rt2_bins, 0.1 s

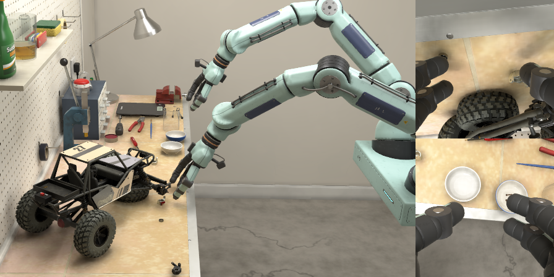R 785 -379 198, 49 -10 -87, 3 -99 13, 45, tips 0 -35 177, 15 33 178, -15 33 178. L 844 27 36, 53 3 -85, 1 100 4, 78, tips 0 51 177, 15 -50 178, -15 -49 178. Camera 874 1725 860, -7 -93 -36, -100 5 4

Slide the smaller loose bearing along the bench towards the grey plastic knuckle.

0 128 128 128 128 128 128 178 128 128 128 128 128 128 128 128 128 128 129 128 128 128 128 124 128 128 128 128 128 128 128 128 128
